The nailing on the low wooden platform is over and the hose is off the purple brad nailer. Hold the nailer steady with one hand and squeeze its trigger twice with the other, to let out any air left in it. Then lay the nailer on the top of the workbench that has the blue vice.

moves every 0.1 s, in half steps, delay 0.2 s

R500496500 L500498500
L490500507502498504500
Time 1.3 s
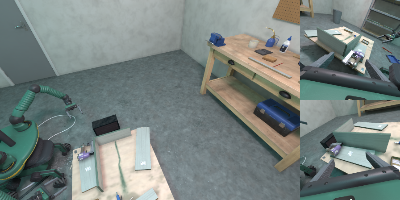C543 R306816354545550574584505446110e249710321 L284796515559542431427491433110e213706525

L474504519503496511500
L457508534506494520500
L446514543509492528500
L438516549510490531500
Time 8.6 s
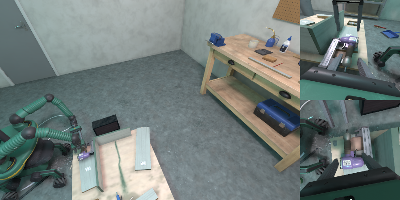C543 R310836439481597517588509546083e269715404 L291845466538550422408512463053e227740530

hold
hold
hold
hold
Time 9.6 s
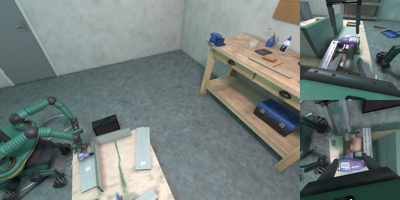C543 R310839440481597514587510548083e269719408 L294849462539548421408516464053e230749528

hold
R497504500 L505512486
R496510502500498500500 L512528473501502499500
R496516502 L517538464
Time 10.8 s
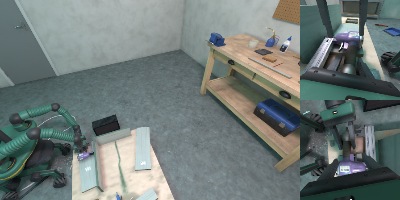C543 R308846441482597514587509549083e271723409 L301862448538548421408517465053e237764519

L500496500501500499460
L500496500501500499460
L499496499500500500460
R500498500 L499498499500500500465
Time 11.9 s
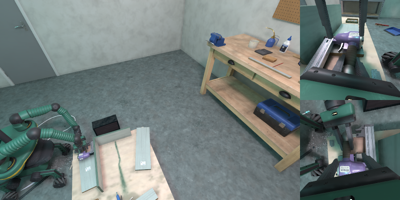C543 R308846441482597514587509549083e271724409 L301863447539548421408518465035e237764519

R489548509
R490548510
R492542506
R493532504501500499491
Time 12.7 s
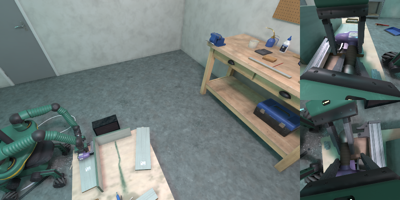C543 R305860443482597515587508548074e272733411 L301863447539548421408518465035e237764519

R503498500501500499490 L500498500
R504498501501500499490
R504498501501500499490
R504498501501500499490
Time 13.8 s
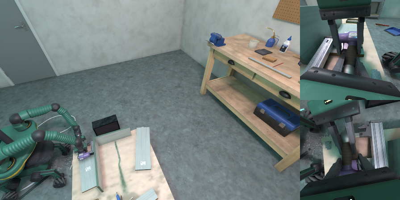C543 R304861443482597515587509548059e272733411 L301863447539548421408518465035e237764519

hold
hold
hold
R500496497500500500460
R500496497500500500460
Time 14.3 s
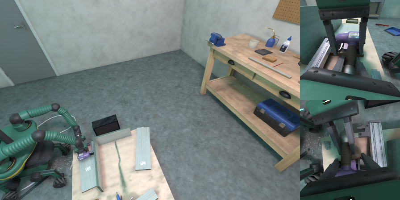C543 R305861443483597515587508548079e273733411 L301863447539548421408518465035e236764520

R500496500500500500460
R501498499499500499490
R503498500500500497490
R503498500501500499490
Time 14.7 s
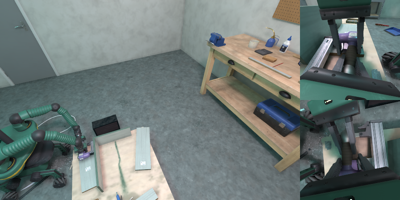C543 R304861443482597515587509548059e272733411 L301863447539548421408518465035e237764519

R503498500501500499490
hold
hold
hold
hold
R500498500500500500500
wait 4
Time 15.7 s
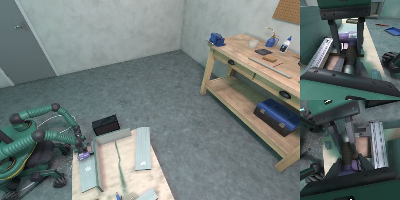C543 R304861443482597515587509548059e272733411 L301863447539547421408518465035e237764519

hold
hold
hold
R500498500500500500520
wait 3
R501490499 L500498500
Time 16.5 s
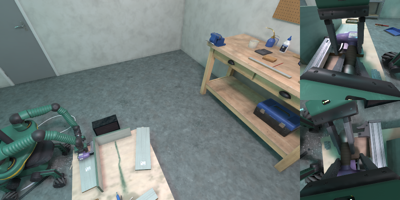C543 R305860443483597515588509547069e272733411 L301863447539547421408518465035e236764520

R508462494501500499500
R515430490
R518408484501500499500
R515398475503502500500 L500496500500500503500
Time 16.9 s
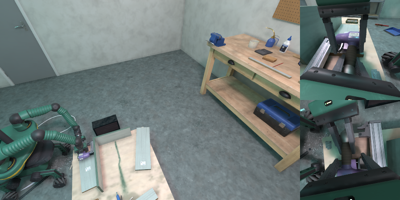C543 R305858443483597515588509548079e272731410 L301863447539547421408518465035e237764519

R507396466504506501500 L499492501499500507500
R500398456507508501500 L499484501496502510500
R494400451510510501500 L496476502493504516500
R491402448510512501500 L496466502491504519500
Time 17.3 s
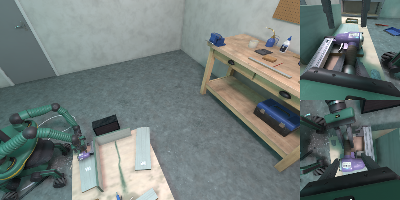C543 R308837438484597517589507546079e269714405 L301862447538548421407516466035e237763519

R491402448510512501500 L496458502489504523500
R491402448510512501500 L496452504488506527500
R491402448510512501500 L499442504487508529500
R491402448510512501500 L503432506485506527500
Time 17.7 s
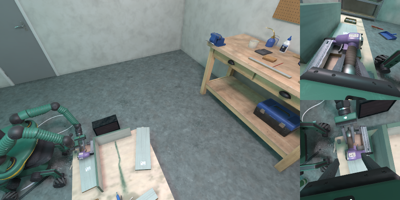C543 R307817427486596525592503539079e261697393 L300857448528550418405501468035e242756515

R490402447510512501500 L507422507485506527500
R491400445511512500500 L510412510485506527500
R492400446511512500500 L515408511487506526500
R493402449513516501500 L516406509485506525500
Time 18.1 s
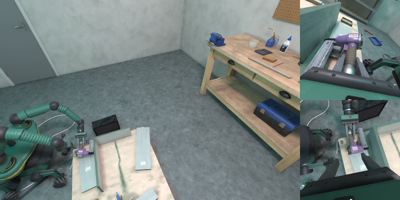C543 R305796416489594534595500530079e250685383 L300846449512548413407475473035e247748508

R493410455517520499500 L514398508487504523500
R494416459520524499500 L513390507488504519500
R496424463523526499500 L510384504492502509500
R497432468523526499500 L507386501493498502500
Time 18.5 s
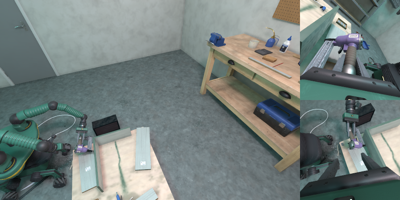C543 R304776405495590544598496518079e238677376 L303827452498543410414453480035e249742504

R498434470523526499500 L508384500496492499500
R498434470524526498500 L511386500497488500500
R496434469524526498500 L517386499500482500500
R496434469523526499500 L521388501501478501500
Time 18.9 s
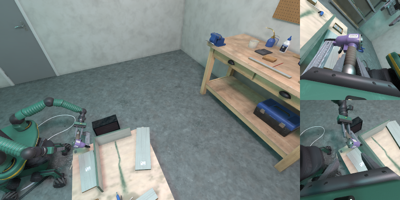C543 R303763399504583556600494501079e229674371 L305807452496541409417447480035e246727504

R499432469523526499500 L523388502501476501500
R499434469523526499500 L523388502501476501500
R497434468523526499500 L523388502503476503500
R498438470521524498500 L521388501503478503500
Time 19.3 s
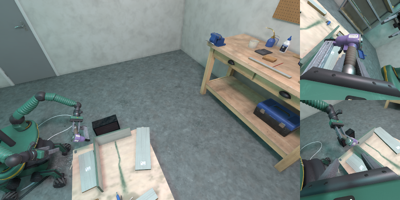C543 R303748391520571568597495477079e221672370 L309782452510545411424446463035e238708501

R498446476518520498500 L521388501501478501500
R498460482513516498500 L523390502503476500500
R498478490507508498500 L523390505503474500500
R497490497 L521390503503476500500
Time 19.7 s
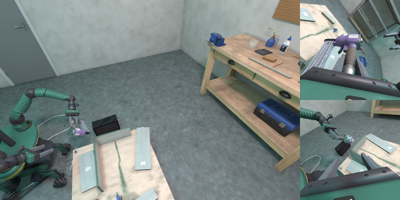C543 R303735385533559573592499460079e214671369 L314760452523550417435444448035e228693495

L520398502503478500500
L517408502503482500500
L514422502501484499500
L510438501500488497500
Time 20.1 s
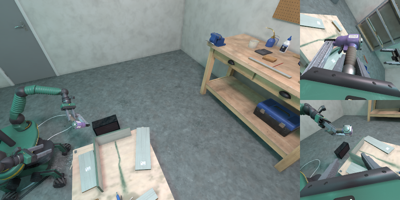C543 R303733384536557574590500457079e213671369 L319741453535555424447445435035e219684487

L504462501
hold
hold
hold
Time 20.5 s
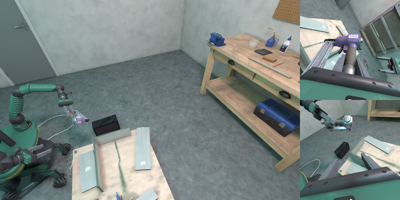C543 R303733384536557574590500457079e213671369 L322728453542558430456445429035e217681484

hold
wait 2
R494496500
hold
hold
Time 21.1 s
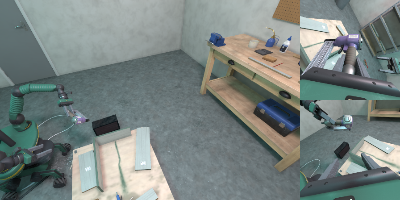C543 R303733384536557574590500457079e213671369 L322728453542557430456445429035e217681484

hold
B499501500
B490504498
B475509494
B464514491
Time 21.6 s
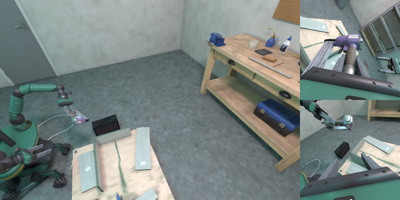C543 R303733384536557574590500457079e213671369 L322728453542558430456445429035e217681485

B462516491
L497492506497500494500 B469513493
B483507496
B496506499
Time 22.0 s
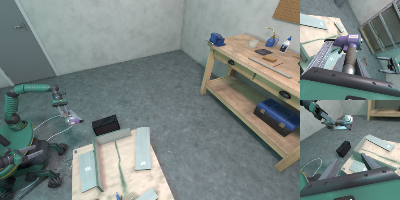C543 R287733382538557573589499455079e197670370 L307727451540557429454445430035e203681485

R503500497 B501515502
B502529503
B502543504
B502552505
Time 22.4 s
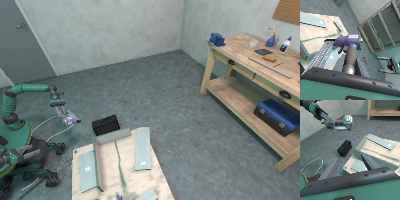C543 R283734385538557573589500454079e192671373 L303729453540557428454445430035e199682489

B502557505
L497490500498500493500 B502556505
B502551505
B502542504
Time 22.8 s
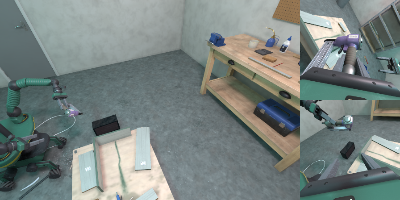C543 R278733409537557573590499456079e187670396 L298728479541557429455445430035e193682511

B501530503
B501516502
B500507498
B499510487
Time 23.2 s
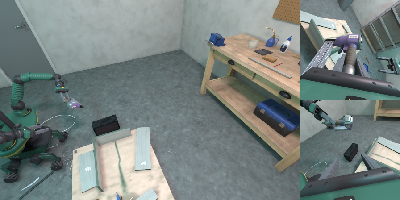C543 R274733431536557574590499457079e184671415 L293728500543556429455445430035e188681530

B498522472
B498536459
B498546448
B499553439
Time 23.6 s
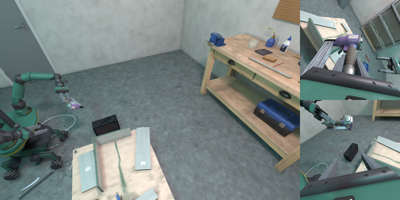C543 R271734428539557573588500453079e180671419 L293728496539557428452446431035e189681534

B499557433
B499559429
B499558429
B499555433
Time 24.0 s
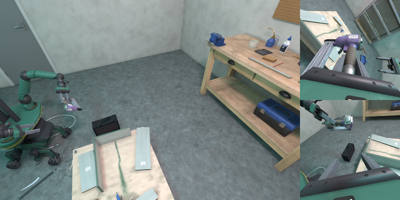C543 R257733430552557564578499438079e165670437 L291728493525556421440445441035e195681548

B499551440
L497490500 B498543448
B498534459
B499523473
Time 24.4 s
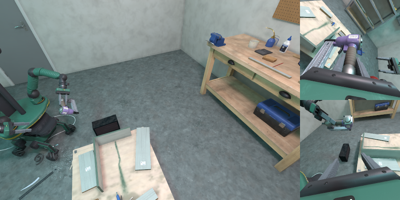C543 R241733433564557552563499423079e153671458 L288728488509556418429445455035e206681561

B500511487
B501504498
B503506503
B506514505
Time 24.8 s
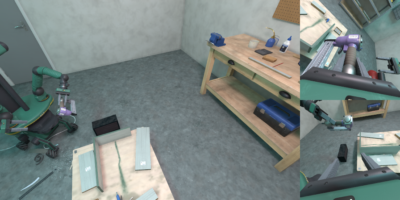C543 R235733436568557546556499417079e150671468 L286728486501556417425445462035e211681566

B509522507
B511529509
B514534511
B516539513
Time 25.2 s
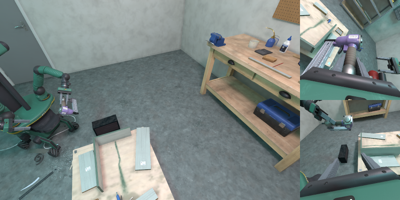C543 R240733440568557547557500418079e154671473 L290728491502557418426446461035e214681571

B518544514
B520549515
B522554517
B523557518
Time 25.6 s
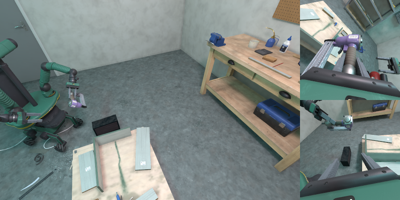C543 R254733460566557550560500420079e167670489 L303728513506557418427446458035e223681589

B524560519
B525562520
B525564521
B525564521
